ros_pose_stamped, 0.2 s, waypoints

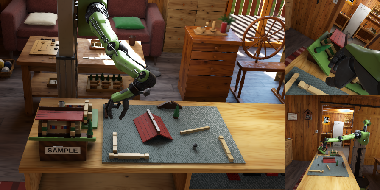R 177 -775 165, -14 -12 -98, -99 1 14, 26, tips 15 26 125, 24 67 125, 6 68 125, -10 40 66. Base. Camera 108 -2123 1036, 12 87 -49, 99 -9 8
pose: {position: {x: 0.1772, y: -0.7748, z: 0.1650}, orientation: {x: 0.705, y: -0.704, z: -0.007, w: 0.090}}
gripper: {position: 0.0264}
thumb: {thumb_x: 0.0151, thumb_y: 0.0263, thumb_z: 0.1245}
index: {index_x: 0.0240, index_y: 0.0674, index_z: 0.1253}
middle: {middle_x: 0.0060, middle_y: 0.0678, middle_z: 0.1254}
ring: {ring_x: -0.0100, ring_y: 0.0404, ring_z: 0.0657}
base: {forward: 0.0000, left: 0.0000, turn_left: 0.000}

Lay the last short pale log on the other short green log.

pose: {position: {x: 0.1773, y: -0.7750, z: 0.1449}, orientation: {x: 0.705, y: -0.704, z: -0.008, w: 0.090}}
thumb: {thumb_x: 0.0152, thumb_y: 0.0256, thumb_z: 0.1245}
index: {index_x: 0.0240, index_y: 0.0669, index_z: 0.1252}
middle: {middle_x: 0.0059, middle_y: 0.0681, middle_z: 0.1253}
ring: {ring_x: -0.0100, ring_y: 0.0404, ring_z: 0.0658}
base: {forward: 0.0002, left: 0.0000, turn_left: 0.001}
